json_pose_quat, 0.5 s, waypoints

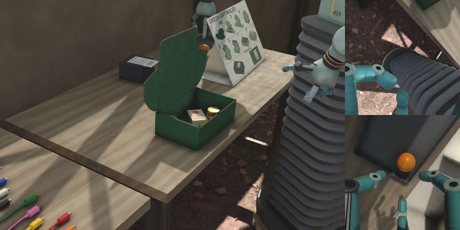R 276 -662 903, 1 -2 -100, -54 84 -2, 66, tips 0 -41 146, 35 21 147, -36 20 146. L 385 159 952, 7 -40 -91, 16 -90 41, 84, tips 0 112 126, 16 -9 108, -16 -10 108. Base. Camera 1333 1066 1539, -41 -78 -48, -89 44 5
{"right": {"position": [0.276, -0.662, 0.903], "rotation": [0.001, -0.279, 0.960, -0.008], "gripper": 0.066, "thumb": [0.000, -0.041, 0.146], "index": [0.035, 0.021, 0.147], "middle": [-0.036, 0.020, 0.146]}, "left": {"position": [0.385, 0.159, 0.952], "rotation": [0.208, 0.974, 0.086, 0.019], "gripper": 0.084, "thumb": [0.000, 0.112, 0.126], "index": [0.016, -0.009, 0.108], "middle": [-0.016, -0.010, 0.108]}, "base": [0.000, 0.000, 0.000]}

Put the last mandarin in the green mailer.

{"right": {"position": [0.257, -0.675, 0.886], "rotation": [0.000, -0.260, 0.966, -0.003]}, "left": {"rotation": [0.208, 0.974, 0.087, 0.018], "thumb": [0.000, 0.113, 0.127], "index": [0.016, -0.010, 0.108], "middle": [-0.017, -0.009, 0.108]}}
